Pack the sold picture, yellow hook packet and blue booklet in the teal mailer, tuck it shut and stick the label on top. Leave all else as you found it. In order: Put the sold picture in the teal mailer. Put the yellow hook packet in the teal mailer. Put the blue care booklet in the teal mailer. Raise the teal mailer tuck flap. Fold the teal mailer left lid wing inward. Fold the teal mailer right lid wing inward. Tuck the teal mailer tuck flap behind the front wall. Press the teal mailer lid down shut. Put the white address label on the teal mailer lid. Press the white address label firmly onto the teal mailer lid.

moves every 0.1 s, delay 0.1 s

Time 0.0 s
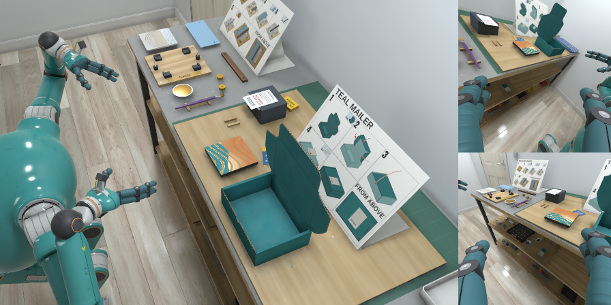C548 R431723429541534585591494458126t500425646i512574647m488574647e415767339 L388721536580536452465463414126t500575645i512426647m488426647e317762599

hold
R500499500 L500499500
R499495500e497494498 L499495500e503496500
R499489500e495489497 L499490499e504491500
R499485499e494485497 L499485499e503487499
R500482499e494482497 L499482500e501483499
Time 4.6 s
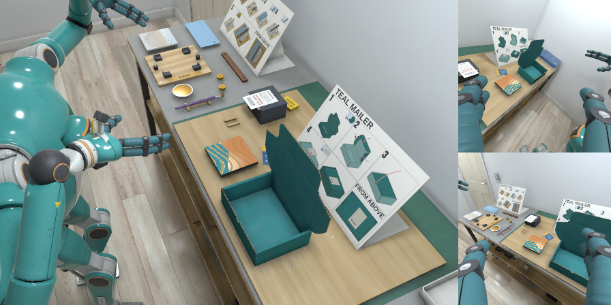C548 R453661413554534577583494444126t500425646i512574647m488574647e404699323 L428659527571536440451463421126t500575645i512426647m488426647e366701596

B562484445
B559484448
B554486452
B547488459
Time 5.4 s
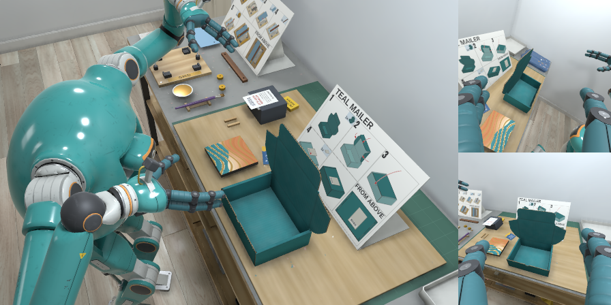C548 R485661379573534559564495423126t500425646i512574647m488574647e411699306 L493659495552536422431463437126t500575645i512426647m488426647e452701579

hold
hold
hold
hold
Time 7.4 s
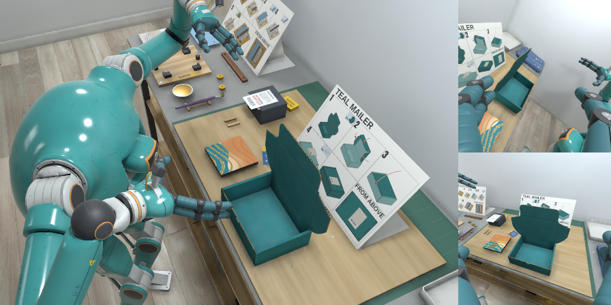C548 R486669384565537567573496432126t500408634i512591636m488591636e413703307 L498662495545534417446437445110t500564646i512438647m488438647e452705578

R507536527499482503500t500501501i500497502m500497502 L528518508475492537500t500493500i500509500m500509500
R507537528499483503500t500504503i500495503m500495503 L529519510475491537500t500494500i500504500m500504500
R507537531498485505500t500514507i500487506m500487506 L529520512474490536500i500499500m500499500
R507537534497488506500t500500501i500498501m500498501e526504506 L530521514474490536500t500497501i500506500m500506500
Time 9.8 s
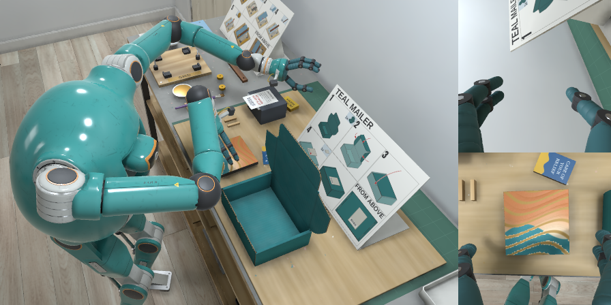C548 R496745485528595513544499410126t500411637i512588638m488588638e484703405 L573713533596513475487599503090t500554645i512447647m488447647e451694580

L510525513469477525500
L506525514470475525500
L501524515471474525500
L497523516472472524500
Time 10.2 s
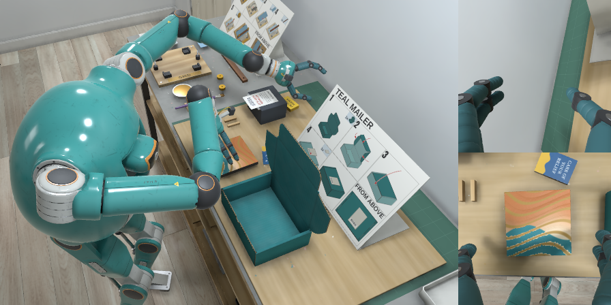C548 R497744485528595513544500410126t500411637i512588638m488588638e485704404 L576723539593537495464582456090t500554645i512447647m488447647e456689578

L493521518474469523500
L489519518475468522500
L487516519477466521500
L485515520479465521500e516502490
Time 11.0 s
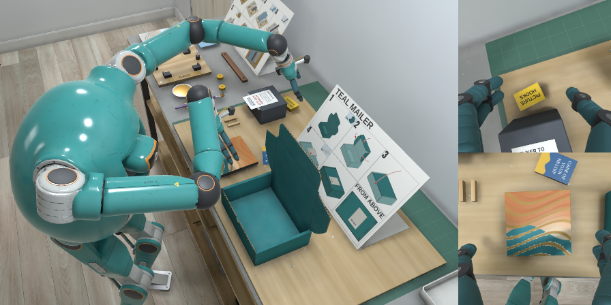C548 R497744485528595514544500410126t500411637i512588638m488588638e485704404 L564740557539590518517511402090t500554645i512447647m488447647e469691570

L490511512487473515500
L492509508490479512500
L495505504494488507500
hold
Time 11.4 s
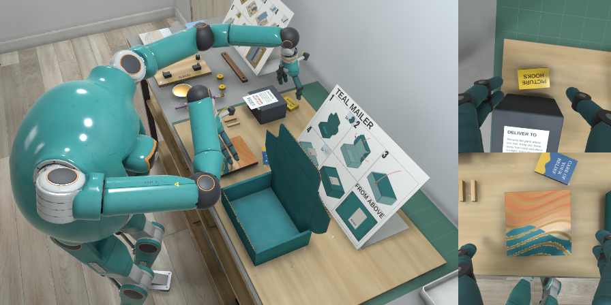C548 R497744485528595514544500410126t500411637i512588638m488588638e485704404 L559745561514599508551500414090t500554645i512447647m488447647e476694564

hold
hold
R505507501
R509515503
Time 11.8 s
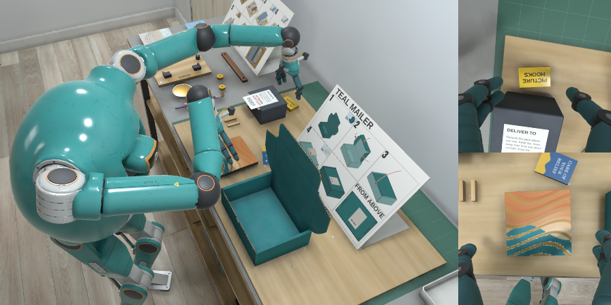C548 R497745485528595514544500410126t500411637i512588638m488588638e485704404 L559745561513599508552500414090t500554645i512447647m488447647e477694563

R512521503500501501500
R513523503
R511522503500501500500
R507520502
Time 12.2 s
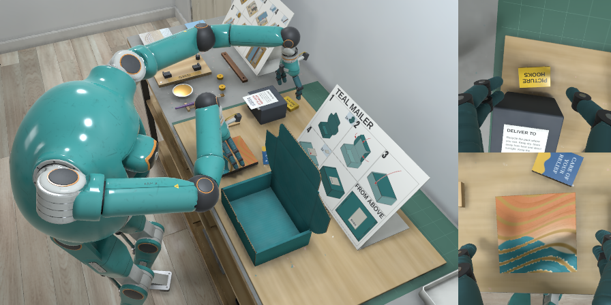C548 R502754487527595513543500410126t500411637i512588638m488588638e483707405 L559745561513599508552500414090t500554645i512447647m488447647e477694563

R504517501
R502514501
R500510501
R500507500
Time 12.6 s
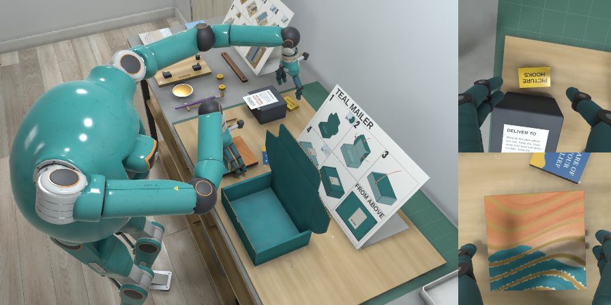C548 R504761487528595513543500410126t500411637i512588638m488588638e482712405 L559745561513599508552500414090t500554645i512447647m488447647e477694563

hold
R501501500
hold
hold
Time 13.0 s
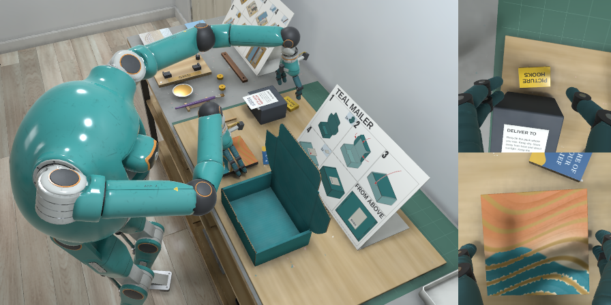C548 R504762487528595513543500410126t500411637i512588638m488588638e482712405 L559745561513599508552500414090t500554645i512447647m488447647e477694563

Rt500504503i500496503m500496503
Rt500512508i500488508m500488508
Rt500512508i500488508m500488508
Rt500512506i500488506m500488506
Rt500506502i500495502m500494502
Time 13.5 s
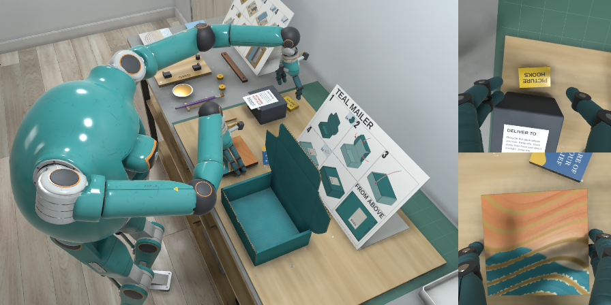C548 R504762487528595513543500410126t500420643i512580644m488580643e482712405 L559745561513599508552500414090t500554645i512447647m488447647e477694563

Rt500517505i500487504m500485505
Rt500531508i500477506m500476507
Rt500534507i500475506m500474507
R499499500t500536507i500472507m500471507e502496499
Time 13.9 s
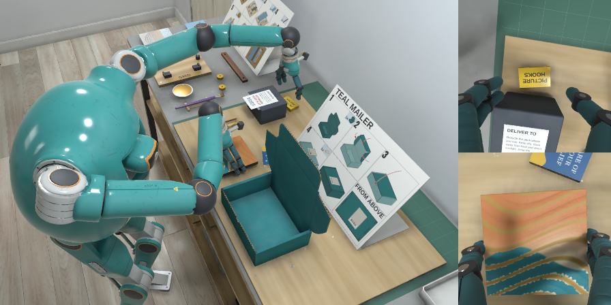C548 R504762487528595513543500410126t500423644i512576645m488577644e482712405 L559745561513599508552500414090t500554645i512447647m488447647e477694563

R497490498
R496478497t500533507i500474507m500474507
R494467496t500526507i500480506m500480506
R492461492t500519506i500486505m500486505
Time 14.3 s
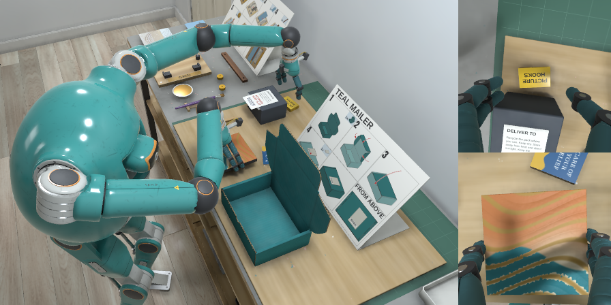C548 R502754486528595513543500410126t500423644i512576645m488576645e484708404 L559745561514599508552500414090t500554645i512447647m488447647e477694563

R494462481t500512505i500491504m500491504
R498470469t500509504i500494503m500494503e507487473
R503482458500501500500t500517506i500489504m500489505e506493462
R506493452t500528507i500480505m500480506e503500455
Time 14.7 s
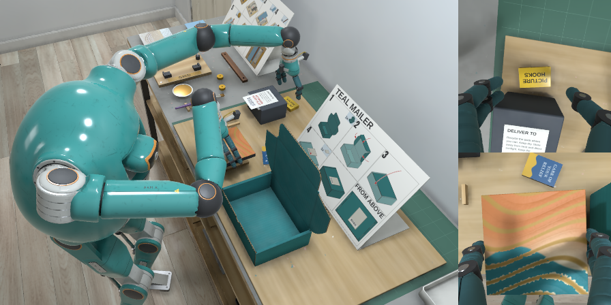C548 R500741477528595514543500410126t500422644i512577645m488578644e486703398 L559745561514599508552500414090t500554645i512447647m488447647e477694563

R509499449t500532507i500476506m500475507e499504451
R513500450t500534508i500474507m500473508e496503451
R517500451499501500500e493501453
R521501453t500530508i500478507m500477507e491500456
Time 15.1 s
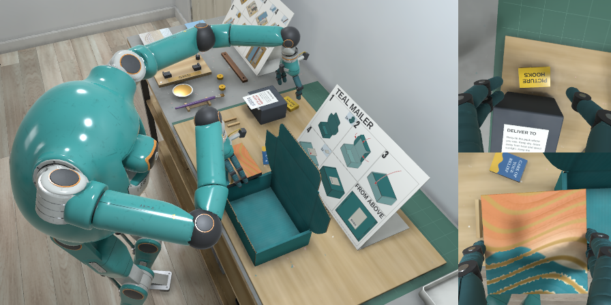C548 R505740455528595513542500409126t500423644i512575645m488576645e486704377 L559745561514599508552500414090t500554645i512447647m488447647e477694563

R526500456t500528507i500481506m500480506e490498460
R530501457500501500500t500526507i500483506m500482506e489497464
R533500459t500528507i500481506m500480506
R533499462i500480506
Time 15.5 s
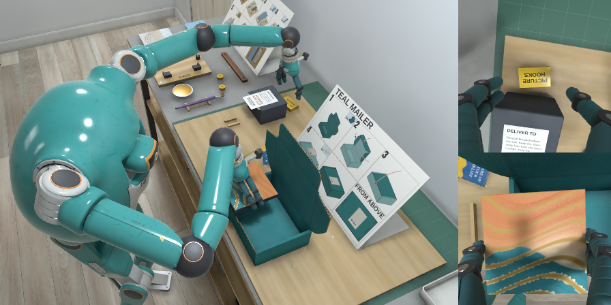C548 R517740435528595513541500409126t500422644i512576646m488576645e482704359 L559745561513599508552500414090t500554645i512447647m488447647e477694563

R526500470
R519500478t500527507i500481505m500480506
R510500489
R503500496
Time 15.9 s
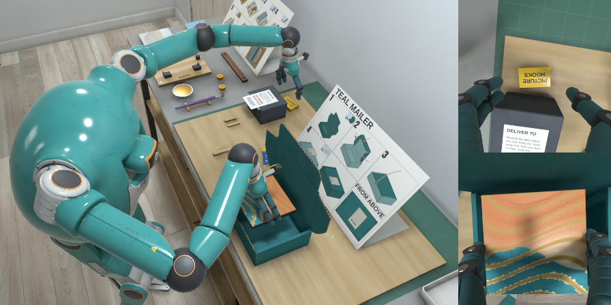C548 R527740423528595513541500409126t500423644i512576645m488577645e478703351 L559745561513599508552500414090t500554645i512447647m488447647e477694563

hold
Rt500530507i500479506m500478506
Rt500531508m500478507
Ri500478507
R500504500t500532508i500477507m500477507 L501506500
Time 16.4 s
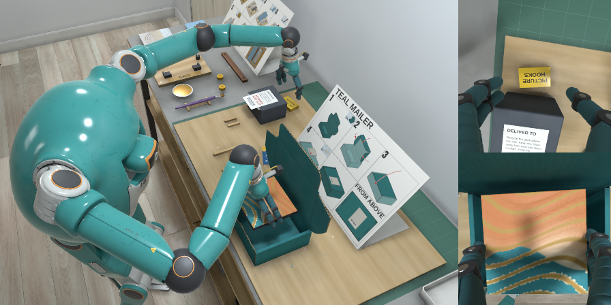C548 R527740423528595513541500409126t500423644i512576645m488576645e478702350 L559745561513599508552500414090t500554645i512447647m488447647e477694563

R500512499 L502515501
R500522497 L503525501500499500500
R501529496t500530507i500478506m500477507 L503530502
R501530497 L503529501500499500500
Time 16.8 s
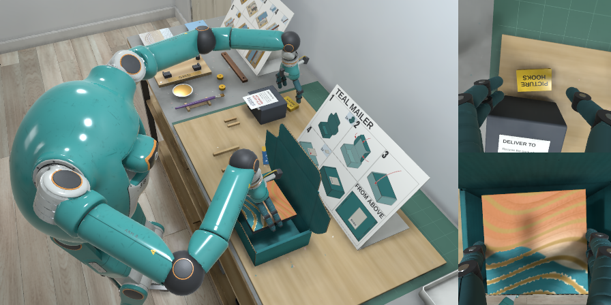C548 R528746422528595513541500409126t500423644i512576645m488577645e477705350 L560751561513599508552500415090t500554645i512447647m488447647e478697562

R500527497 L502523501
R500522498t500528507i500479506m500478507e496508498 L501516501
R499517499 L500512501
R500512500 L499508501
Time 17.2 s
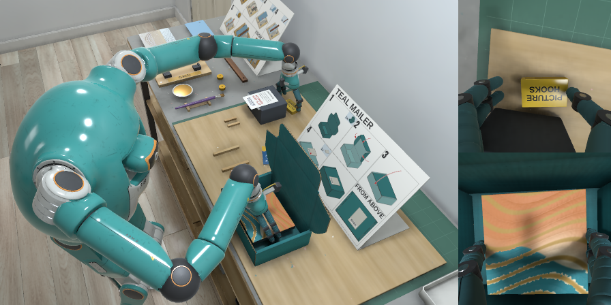C548 R528759421528595513541500409126t500423644i512576645m488577645e474712349 L561762562513599508553500415091t500555645i512447647m488447647e478702560

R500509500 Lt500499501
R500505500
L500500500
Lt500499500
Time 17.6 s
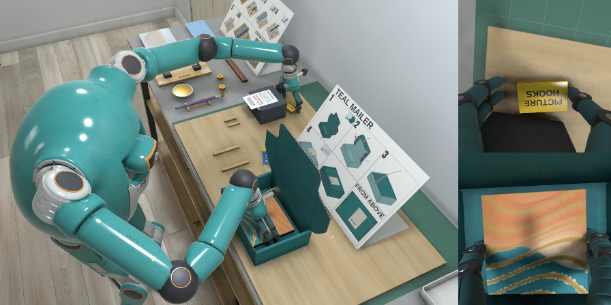C548 R528762421528595513541500409126t500423644i512576645m488577645e474713349 L561763562513599508553500415090t500555646i512447647m488447647e478702560

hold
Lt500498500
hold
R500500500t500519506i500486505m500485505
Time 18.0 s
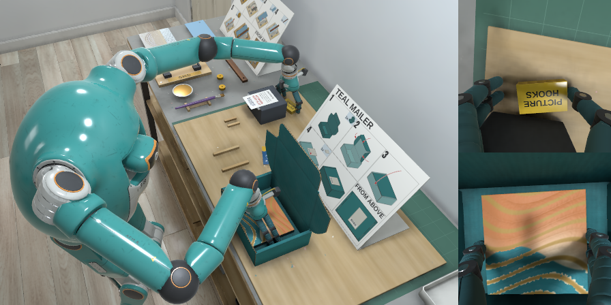C548 R528762421528595513541500409126t500423644i512576645m488577645e474713349 L561763562513599508553500415090t500554646i512447647m488447647e478702560

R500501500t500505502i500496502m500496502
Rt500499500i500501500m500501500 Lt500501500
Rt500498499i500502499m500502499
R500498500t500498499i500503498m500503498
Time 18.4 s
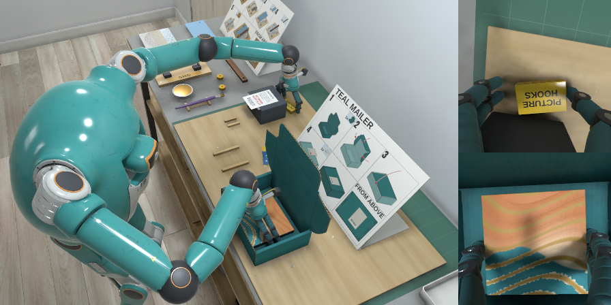C548 R528763421528595513541500409126t500421644i512577645m488578644e474714349 L561763562513599508553500415089t500553646i512447647m488447647e478702560

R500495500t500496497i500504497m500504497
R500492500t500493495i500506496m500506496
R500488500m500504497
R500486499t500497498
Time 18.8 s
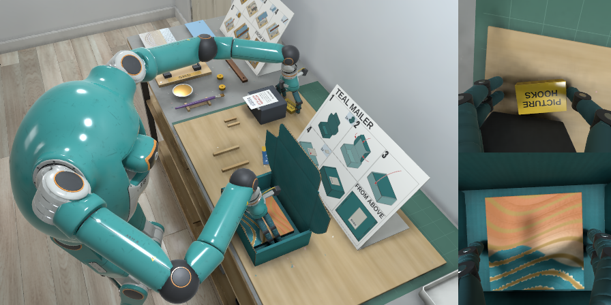C548 R528760421528595513541500409126t500416640i512582642m488583641e474712349 L561763562513599508553500415090t500554646i512447647m488447647e478702560

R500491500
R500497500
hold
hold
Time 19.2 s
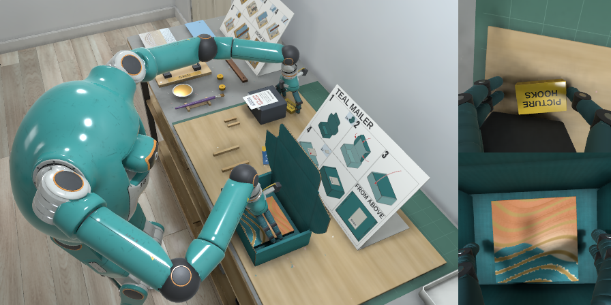C548 R528757421528595513541500409126t500414639i512584641m488585640e475711349 L561763562513599508553500415090t500554646i512447647m488447647e478702560

R499487499 L501500497499499502500t500495500i500504500m500504500
R497472498 L501501494498497503500t500488500i500511500m500511500
R496460493 L501501492497497504500
R495457485e500475487 L501501494498498503500t500492500i500511500m500511500
